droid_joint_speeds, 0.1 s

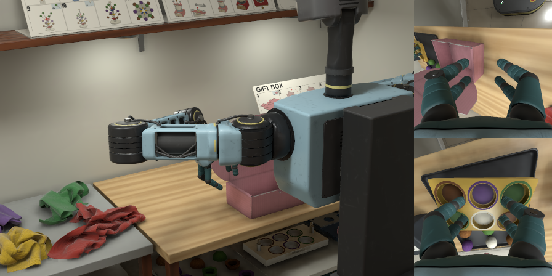R joints 103 75 -119 101 -90 73 128, 446 -399 87, 0 -1 -100, 21 98 -1, 57, tips 19 -37 131, 19 37 131, -19 37 131, -19 -37 131. L joints 91 60 -99 120 -77 58 144, 408 101 154, 0 -50 -87, 0 87 -50, 46, tips 18 31 131, 19 -31 131, -19 -31 131, -19 30 131. Torso joints 738. Base. Camera -972 952 827, 82 -47 -32, -51 -86 -3

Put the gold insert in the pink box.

[0.10, -0.07, 0.17, 0.28, 0.08, 0.22, 0.20, 0.62, 0.000, 0.000, 0.000, 0.000, 0.000, 0.000, 0.000, 0.000, 0.000, 0.000, 0.000, 0.000, 0.00, 0.00, 0.00, 0.00, 0.00, 0.00, 0.00, 0.59, 0.000, 0.000, 0.000, 0.000, 0.000, 0.000, 0.000, 0.000, 0.000, 0.000, 0.000, 0.000, 0.000, 0.000, 0.000, 0.00]
